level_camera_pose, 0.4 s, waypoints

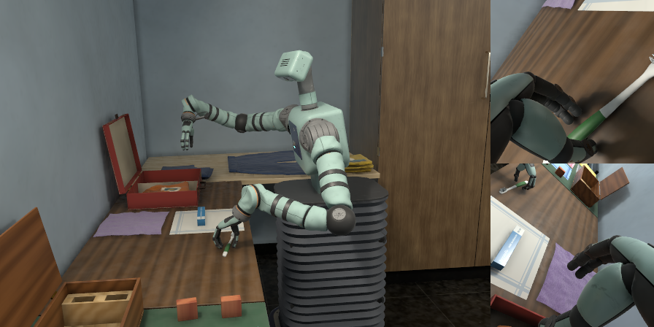R -259 361 1896, -1 100 -6, -19 -6 -98, 61, tips 13 2 104, 18 76 105, 3 76 105. L -81 610 1400, 0 100 0, 99 0 -11, 30, tips 12 -18 104, 18 -60 105, 3 -61 105. Base. Camera 625, -1 23 97, 100 3 0
R435590724499600494481494402061t500500500i500500500m500500500 L480652600500600500599500489030t500500500i500500500m500500500 B500500500

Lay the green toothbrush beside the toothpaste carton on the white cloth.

Rm500501500 L480653600500600500599500489030m500499500
